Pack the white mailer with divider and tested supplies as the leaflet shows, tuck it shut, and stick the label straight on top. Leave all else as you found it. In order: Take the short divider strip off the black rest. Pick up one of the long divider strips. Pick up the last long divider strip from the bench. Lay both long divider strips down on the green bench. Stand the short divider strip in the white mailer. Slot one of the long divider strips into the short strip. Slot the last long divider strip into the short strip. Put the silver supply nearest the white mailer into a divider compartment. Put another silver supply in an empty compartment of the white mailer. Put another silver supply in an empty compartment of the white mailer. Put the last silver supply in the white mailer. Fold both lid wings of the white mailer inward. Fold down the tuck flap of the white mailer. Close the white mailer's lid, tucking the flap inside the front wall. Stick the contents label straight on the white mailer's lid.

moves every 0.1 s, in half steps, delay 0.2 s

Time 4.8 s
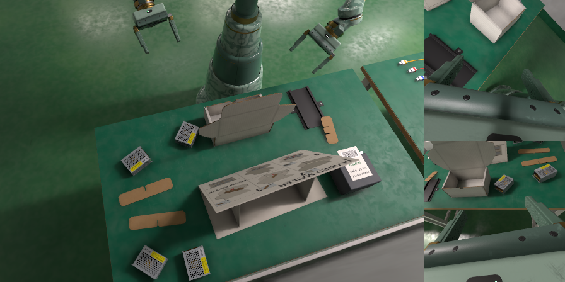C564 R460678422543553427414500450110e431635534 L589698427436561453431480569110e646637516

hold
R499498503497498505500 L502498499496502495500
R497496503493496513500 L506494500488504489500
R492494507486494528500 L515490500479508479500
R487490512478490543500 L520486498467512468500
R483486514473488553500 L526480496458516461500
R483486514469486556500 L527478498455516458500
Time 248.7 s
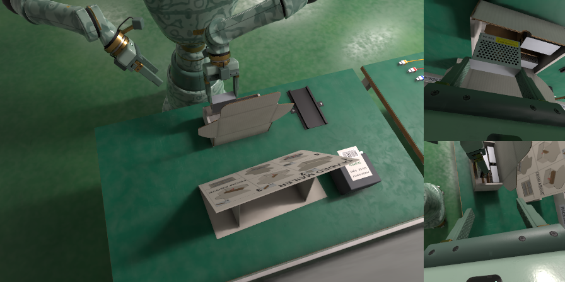C564 R461663377565574484529457415080e364633420 L515697381515586452594501533085e570623430

hold
L499504504
L499510504
L499522504498500501500
L499534504
L499544503
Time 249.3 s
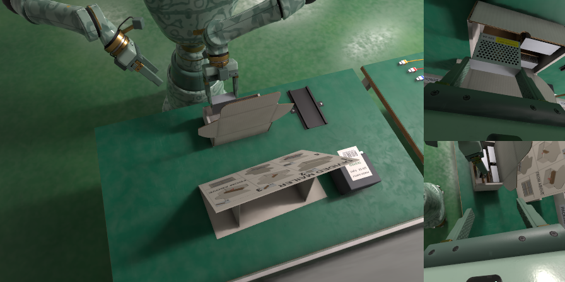C564 R461663377565574484529457415080e364633420 L514699381516586451595500532085e568623430

L499546503
L499544503
L499538503
L500532500
L498528501
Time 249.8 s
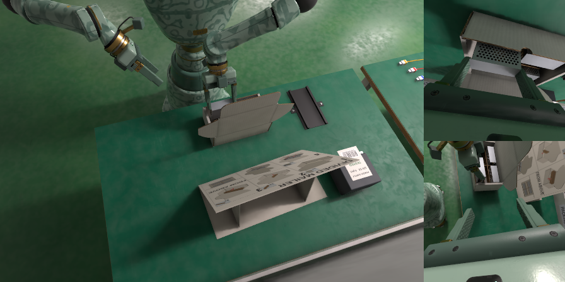C564 R461663377565574484529457415080e364633420 L514710382516585451595500532085e566631429

L498524501
L498520501
L499514503
L501508502
L500504500
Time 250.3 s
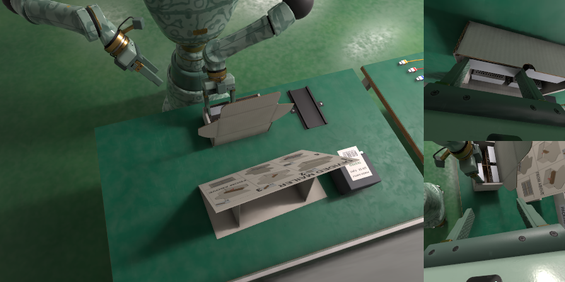C564 R461663377565574484529457415080e364633420 L514718381516585451595500532085e565636429

hold
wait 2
L501500502
L501504502
L501508502
L500500500
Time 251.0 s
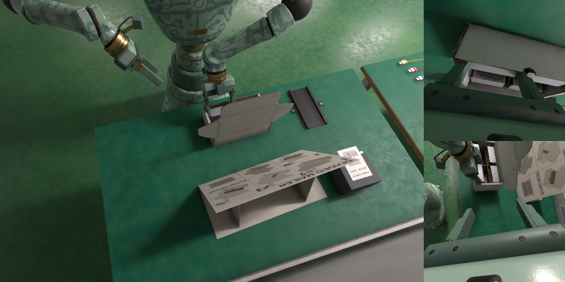C564 R461663377565574484529457415080e364633420 L514719381517585451595500532085e564637429

hold
hold
L501498502
hold
hold
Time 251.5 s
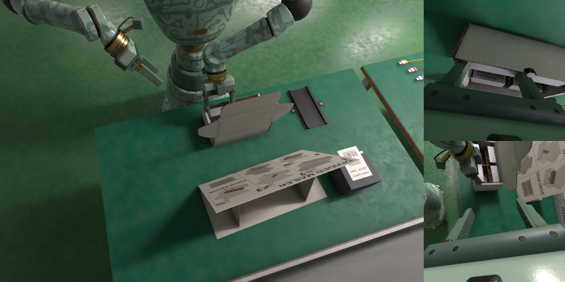C564 R461663377565574484529457415080e364633420 L514719381516585451595500532085e564637429

L500500500500500500510
L500500500500500500504
R504500499 L498496501
R512506490503500503500 L498488501
R525514480509502508486 L499476503
R544524465514504512500 L500456506
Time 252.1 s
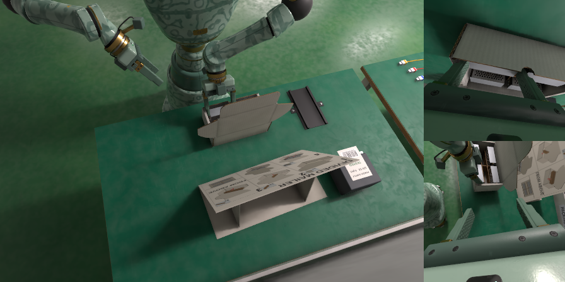C564 R461663377565574484529457415080e364633420 L514719381516585451595500532089e564637429

R559530454517506515476 L504436511501498502487
R566534450520506517500 L511420522504490507500
R568536449521506519489 L522412531506478513472
R567536447521506519500 L539410536511466522500
R567536447519506519486 L554412539515456529481
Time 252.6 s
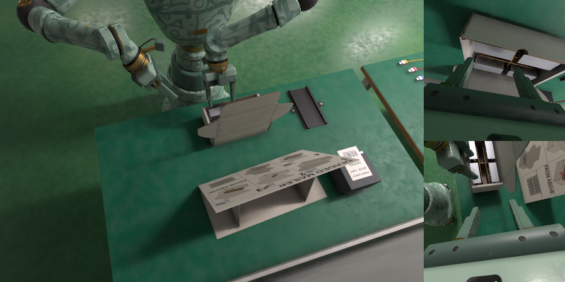C564 R473670366556583494530473409055e381636404 L515706384516586452594502535076e568627430

R566534450518506517500 L561412540517452533500
R559530454517506515500 L565416538518450532500e582482560
R542522466512504511500 L572432530518448532500e579500563
R525512480506502506500 L581450517518448532500e576508568
R510506491 L592472500518450532500
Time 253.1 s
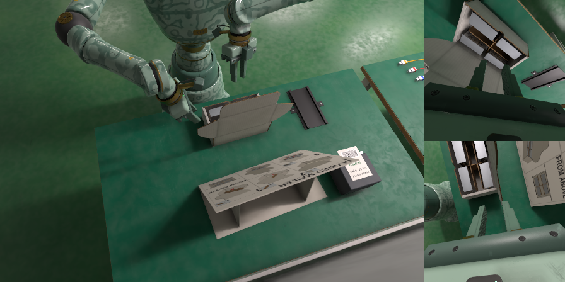C564 R492680351541591510528497404030e415634390 L530680395506595470566518572030e593618445

L601488489517450533500
L605498486517448533500
L604502478517448533500
L594506466517450533500
L577512453517452533500
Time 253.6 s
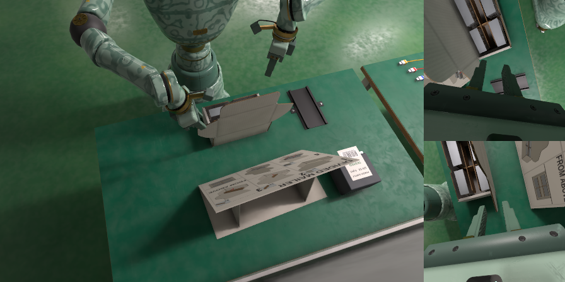C564 R494682349539591511528500404030e418634390 L553675394488598484524519595030e606622459

L554520433516452531500
L533526425513458527500
L519522440510468520500
L509514462506480511500
L501504483
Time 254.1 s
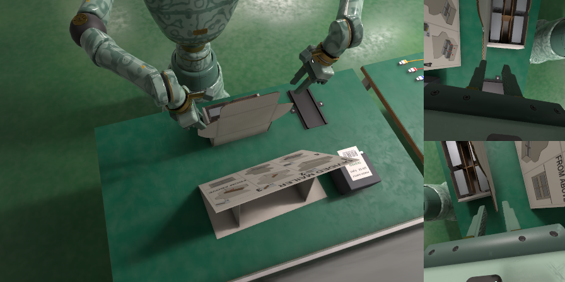C564 R494682349539591511527499404030e418634390 L573680378463592488473502596030e603631455

hold
hold
L500500500
R501500502499500503500 L500500500499500498500
R501502502499500509500 L496504501502498493500
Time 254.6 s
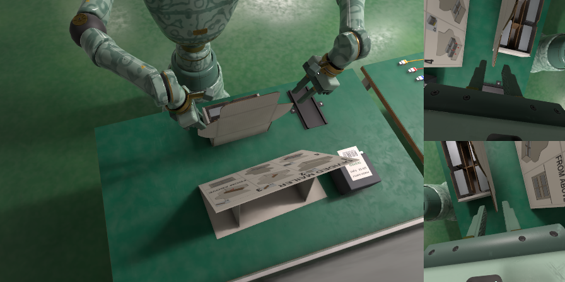C564 R494682349539591511528499404030e418634390 L573681374461591487468500595030e601631453

R501506502495498516500 L494508500505498484500
R501512504490498528500 L487514500510498472500
R501516504488498535500 L484520501511498463500
R501518504489498537500 L485524500511498463500
R501522504489498533500 L488526502511500467500
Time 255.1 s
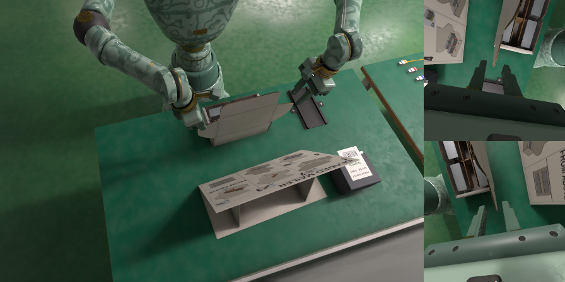C564 R494683349527596507529499404030e423631390 L572683374473596491467500594030e599629451

R501528502492498521500 L492530500506500479500
R501530502495500510500 L494530500503500491500
R501524502 L498524501
R501514502 L498516501499500498500
R501506502
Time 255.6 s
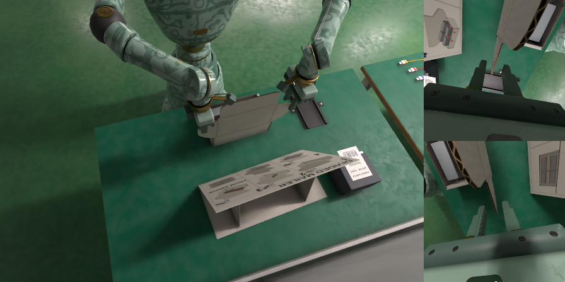C564 R494690349503600500530499405030e434629390 L569691374496600498466501594030e592628444

R501502502500500500496 L499500503500500500496
hold
R499498503500500500496 L500498500500500500496
hold
R500498500500500500496 L500498500500500500496
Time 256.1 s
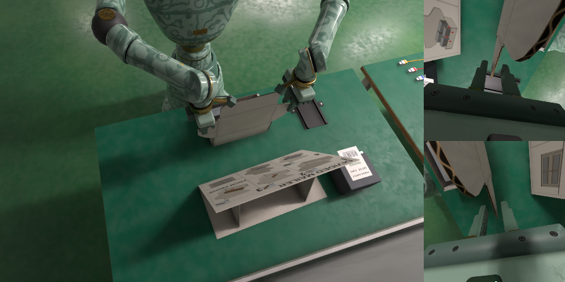C564 R494692350503600500530499405023e434630390 L569693374497600498466501594023e592629444

hold
R501500502500500500496 L499500503500500500496
L499500503
R498498501500500500496 L501498502500500500496
hold
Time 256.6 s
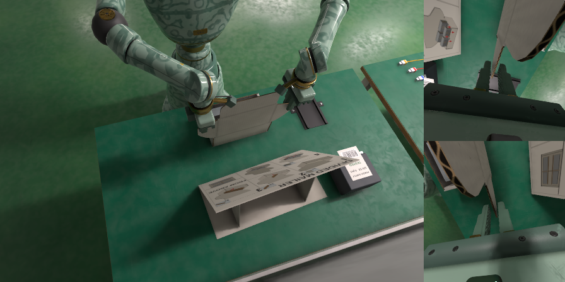C564 R495692350503600500530499405015e434630390 L569693374497600498466501594015e592629444

R501498502500500500497 L500498500500500500497
hold
R501500502500498500497 L498500501498500501497
R498500501
R498500501500500500500
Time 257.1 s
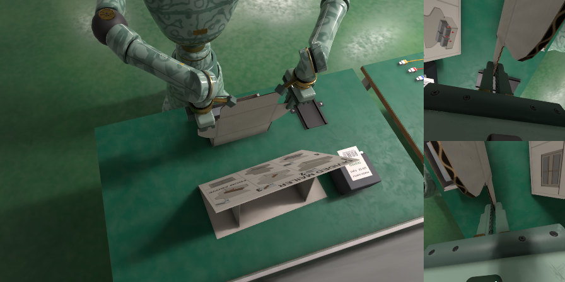C564 R494692350503600500530499405006e434630390 L569693374497600498466501594006e592629443

hold
hold
R499500504500510500500 L497500505500490500500
R497500509500520500500 L497500509500478500500
R497500516499536498500 L492498515500464500500
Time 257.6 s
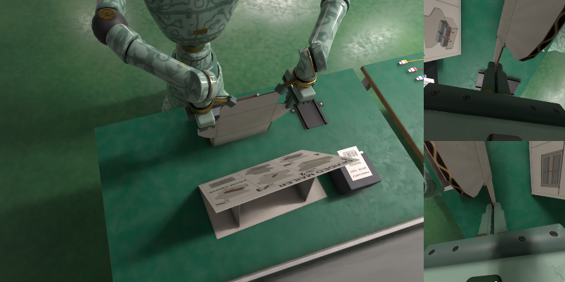C564 R494692350503600500529499404002e434630390 L569693374497600498465501594002e592629444

R496500522501550497500 L489498518500450500500
R500500527501558497500 L483498520501442502500
R503498529501562497500 L481498521501440502500
R507498527501562497500 L478498517501438502500
R510498526501562497500 L476498516501436502500
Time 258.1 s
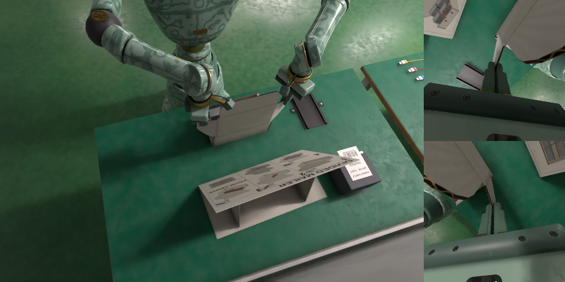C564 R494692355504600499488499401002e430631390 L567693378498600496430501571002e595630446

R513498527501562497500 L475498514500438500500
R514498525501562497500 L474498510500438500500
R518498524501564497500 L471498507503438501500
R521498521501562497500 L472498505501438502500
R522500518501560497500 L471498503501440502500
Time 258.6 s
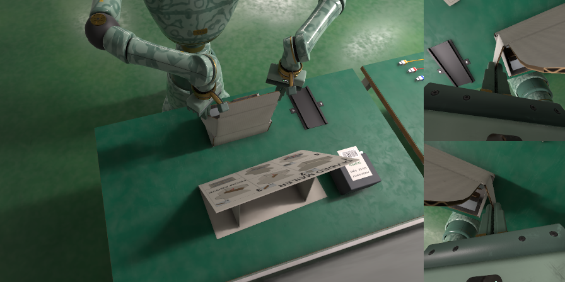C564 R497692361503600497435500424002e428633390 L561693382500600496402501520002e596632447

R522500516499558498500e520518504 L473498500501444502500
R521500514499552498500 L475498500499450503500
R517502514496544495500 L477500501496456501500
R510508518487532492500 L482506508487468498500
R503514522476520489500 L484512516475480493500
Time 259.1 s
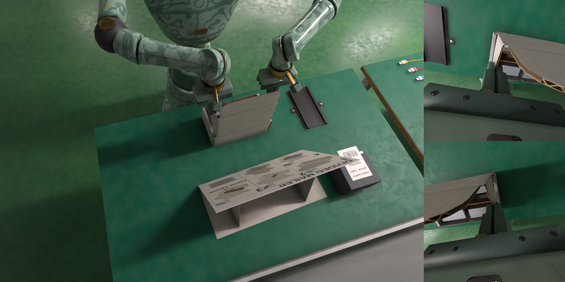C564 R502693365502600494405500469002e433637390 L554693382502600495405500468002e593635445

R497520524469508487500 L486518523467490489500e526530530
R495524525464500486500e462510499 L488522527463498489500
R493526523462496487500e472496498 L489524526465504488500
R493524519465494490500e479492498 L491524524469506489500e517512522
R493524517470492493506e489492499 L491524519474508489506e512496511
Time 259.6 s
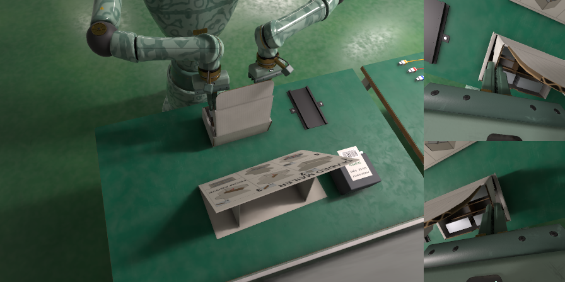C564 R502697371510594467402503481002e426641391 L551697387513594468410497456002e598640450

R495522512475490495500e497486499 L493522517478508490500e504468499
R497516509482492497500e506474498 L493518513485508492500e498450486
R500510506487494498500e513466496 L495512510492506494500e492442482
R501506504e510476497 L498508507e492462488
Re504490499 L499504504502504499513e496484495
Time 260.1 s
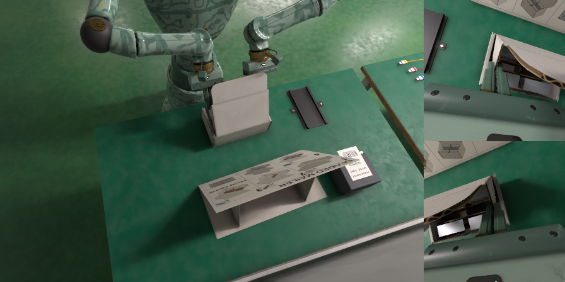C564 R500702375517582446403504475003e424637390 L550702390519582447408497461003e600636452

hold
L501498502
L498490507
L498480515
L508470525
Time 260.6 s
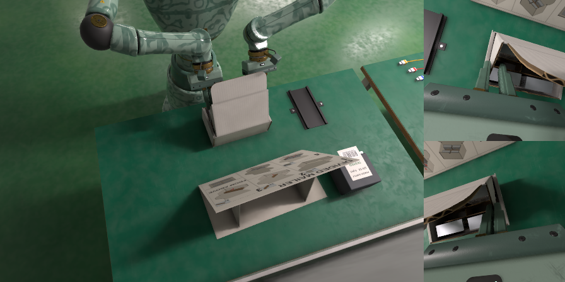C564 R500703375517582445403504475003e425634390 L550703391519582446407497463016e599631450

L520466531501500502500
L537472530502498508500
L544480526506496519511
L533486517511496534500
L515490508516494550518
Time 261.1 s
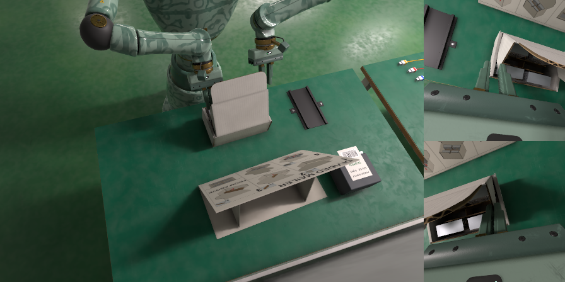C564 R500703375517582445403504475003e425634390 L555696398516584448408494462016e605627458

L501490502518492557500
L496486499519492561500
L495484497520492563500
L495482497520490565500
L495482497520490565500
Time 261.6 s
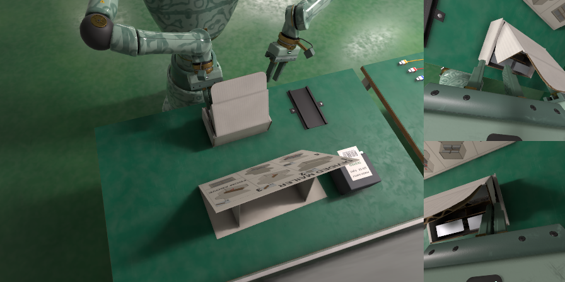C564 R500703375517581445403504475003e425634390 L557692399471588463426454451034e615632478

L495480497520492565500
L497478497519492565500
L497476497519490565500
L497474497519492565500
L499474496518492564500
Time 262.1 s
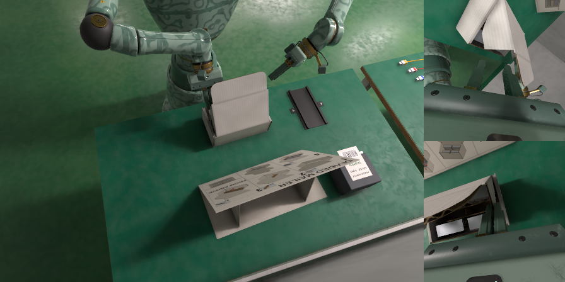C564 R500703375517581445403504475003e425634390 L556687398427562472467431435034e616640482

L501472496520492563500
L501472496520492565500
L503474495520492563500
L503476495518494557500e487534492
L503480497512496544500
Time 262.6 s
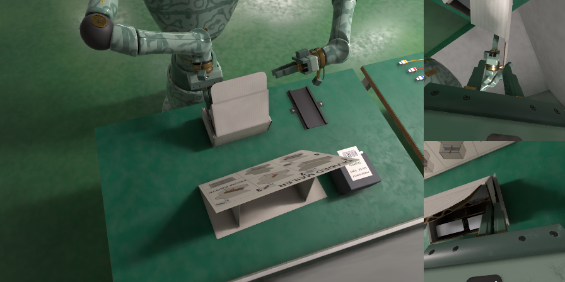C564 R500703375517582445403504475003e425634390 L557680397406521472509436423034e613649482

L501486497507496529500
L500494500504498513500
hold
hold
L491498497
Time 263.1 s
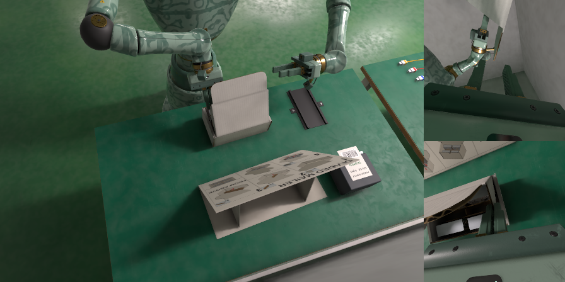C564 R500703375517582445403504475003e425634390 L557677396405495470528449419034e611655481

L481498493
L469496489
L460496485
L458496486
L463496489
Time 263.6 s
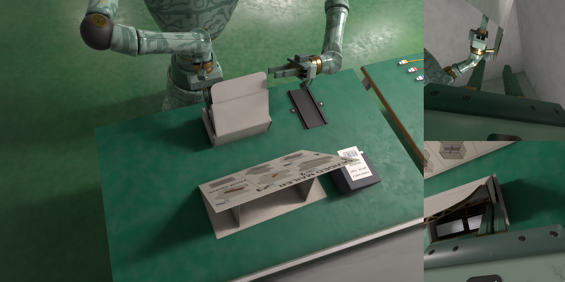C564 R500703375517582445403504475003e425634390 L552676394405496470528449419034e610656479

L474498491
L484498495
hold
L498500501
hold
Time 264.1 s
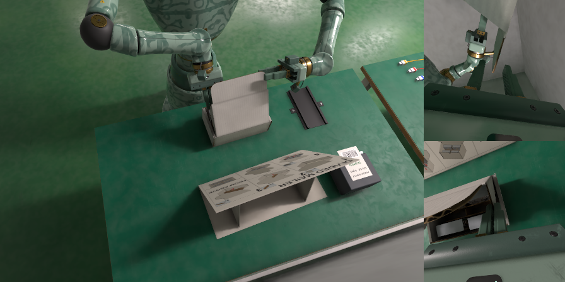C564 R500703375517582445403504475003e425634390 L544676391405496470528449419034e609658476

L500500500500500500496
hold
L501498502500500500496
hold
L503500501500500500496
L502500499
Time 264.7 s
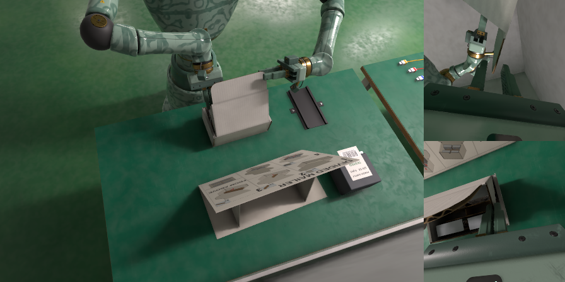C564 R500703375517582445403504475003e425634390 L544676391405496470528449419027e608658476

L500500500500500500496
hold
L501498502500500500496
hold
L500500500500500500496
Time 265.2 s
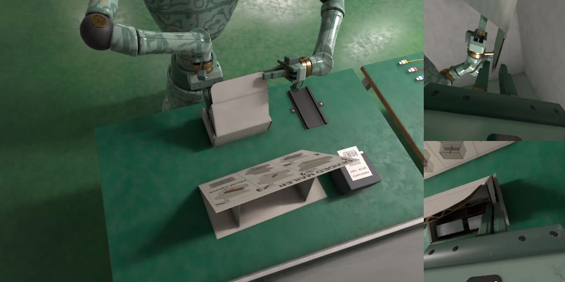C564 R500703375517581445403504475003e425634390 L544676391405496470528449419019e608658476

L500500500
L501500502498500501497
hold
L500500500500500500497
hold
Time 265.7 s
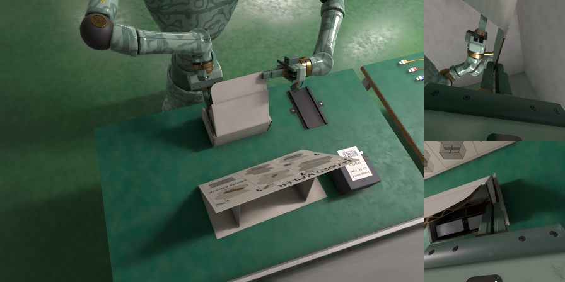C564 R500703375517581445403504475003e425634390 L544676391405495470528448419006e608658476

hold
hold
hold
L500500500500500500506
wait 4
R500500500500500500500
hold
hold
hold
R500500500500500500500
hold
hold
hold
R500500500500500500514
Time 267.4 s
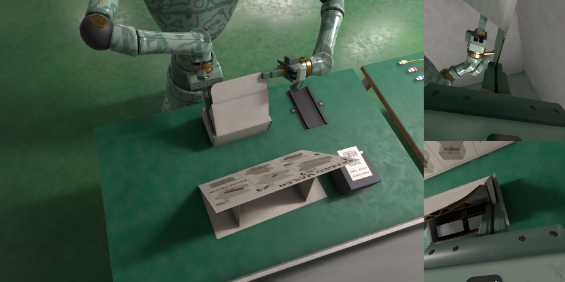C564 R500703375517582445403504476002e425634390 L544676391405495470528448419002e608658476

hold
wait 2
R501496502
R499490509500498500500
R492480513499496503500e497470499
R473470513e480452498
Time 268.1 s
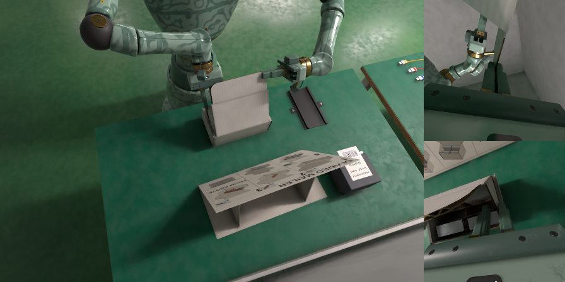C564 R500702375517582445403504476017e425634390 L544676391405495470528448419002e608658476

R452466507500498500500e456456501
R431474494500494500500e420474506
R428480483500484500510 L499500503499500498500
R452484482500466500500 L496506508488500495500
R483484486499448503521 L494512514474500491500
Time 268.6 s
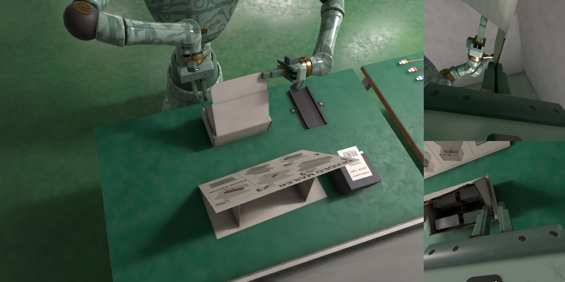C564 R490696377519581445404503472016e415625390 L544676391405495470528448419002e608658476

R508484491498434501500 L493520523457500484500
R522484495498426501511e453484517 L491528530443500480500
R522484497498422501500e471476513 L491536530436500476500
R522484497498424501511e486472509 L491540526431500475500
R520484498500430500500e497476503 L494540521434498477500
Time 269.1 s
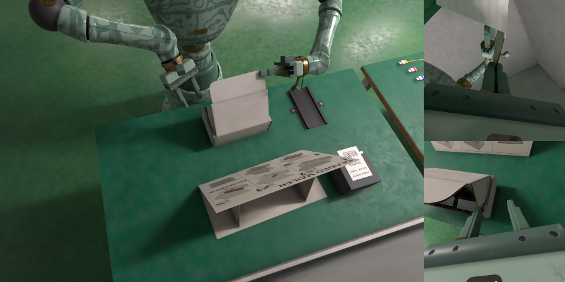C564 R486692374543581461430503429048e395623396 L543679396404496471522424439002e608661480

R520484496498434501511e506488498 L495540516440498477500
R518486498497434499500e513506494 L497538511440498477500
R517486501499434498500e518514492 L498538507440498477500
R518486505500438500507e529524487 L499540503438498477500
R523488507500446500500e539522484 L501538497434498477500
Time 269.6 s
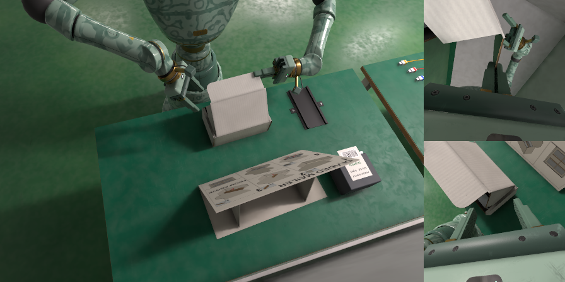C564 R492687373559581494488501401070e395619396 L541689401404499472503400492003e607667484

R531494511499460498500e541514485 L504538492434498477500
R537494511499478498500 L506530486436498476500
R540498515 L506524486443498480500
R543500518 L505518488460498485500
R545500517 L504510492476498491500
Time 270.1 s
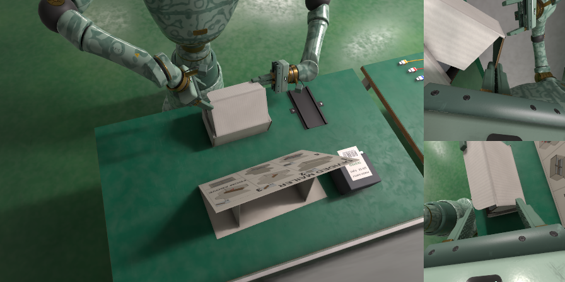C564 R499684374557580519529501404077e404623393 L541699401404503471483415549003e602673484

R543500516 L501504497
R536500514 L500500500496500499500
R524498509
R514498504
R507498502 L500500500500500500500
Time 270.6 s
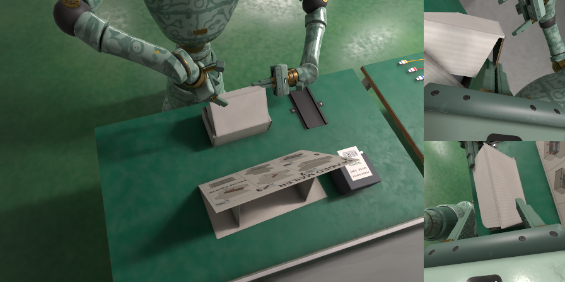C564 R511685379557580519530502405077e415623390 L541702399405504470477428565002e601675483

hold
R499500503500498500500
R498500501
hold
hold
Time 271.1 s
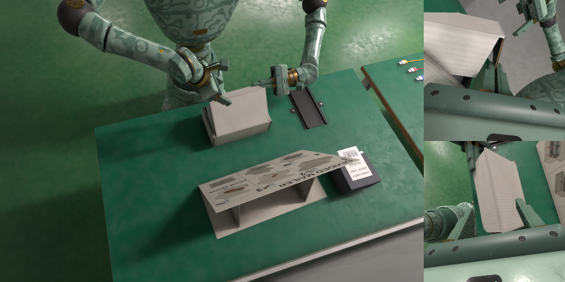C564 R512685379557580519530501405077e415623390 L542702399405504470477428565002e601675483

R503510501 L500498500500500500490
R505524503500500500493
R508540504
R509548503502500499500 L501500502
R507544502
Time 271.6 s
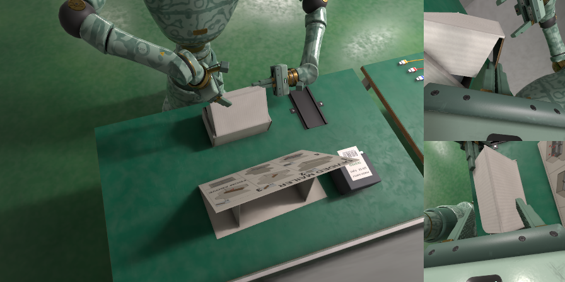C564 R513687379556580520531502405074e416625390 L542702399405504470477428565002e601675483

R504532501
R503516501
L500500500498500501510
L500500500498500501507
hold
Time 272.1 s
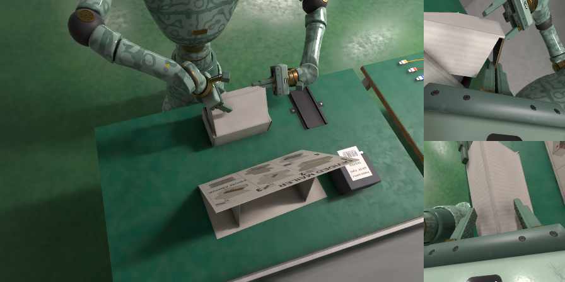C564 R514697379557580520531502405070e419631390 L542702399405504470477428565002e601675483

hold
R500500500 L501500502
R500502500 L510498505
R500504500497500499497 L523498507
R500506500491500497500 L542500508499500496500
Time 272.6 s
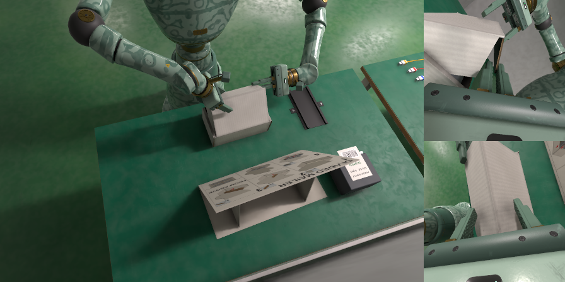C564 R514697379557580520531502405070e419631390 L542702399405503470477428566009e601675483

R500510500486500494492 L556502505496500489509
R499514498481500493500 L563504493490498474500
R499514498477500493490 L564508478483496459518
R501512497474500491491e494480500 L566512464477494448500
R500512500474500491500 L566512458476492443500
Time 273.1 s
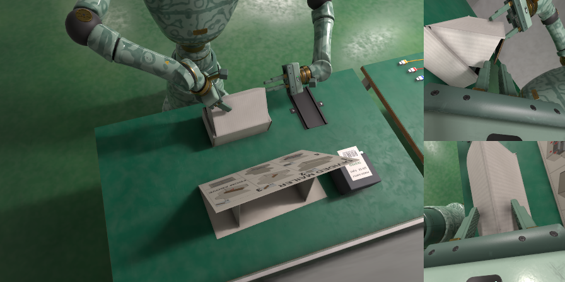C564 R514699379560579511531490405054e417631390 L555702399406515469467436569029e604671484

R498514501474500491500 L567510454475492441500
R497516503477498493500 L571510452474492439500
R498516507479498494500 L571510452474492439500
R498518507481500493500 L572508454475492441500
R498516507483500493500 L572506454475492441500
